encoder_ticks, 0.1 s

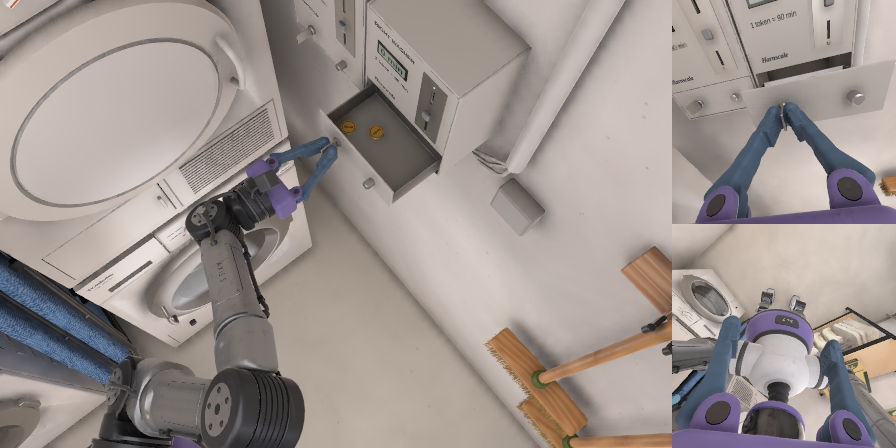R joints 160 -5 -109 59 -18 109 -116, 305 53 133, 0 0 -100, 0 -100 0, 100. L joints 141 -7 89 137 145 75 62, 286 647 26, 71 71 0, 71 -71 4, 2. Torso joints 289. Camera 382 217 942, -7 32 -94, 99 12 -3
3867,1990,808,2717,1840,3285,730,100,3648,1968,3065,3604,3697,2906,2755,2,289

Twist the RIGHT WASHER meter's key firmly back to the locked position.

3869,1993,808,2722,1840,3283,731,100,3653,1965,3063,3607,3695,2903,2763,0,289
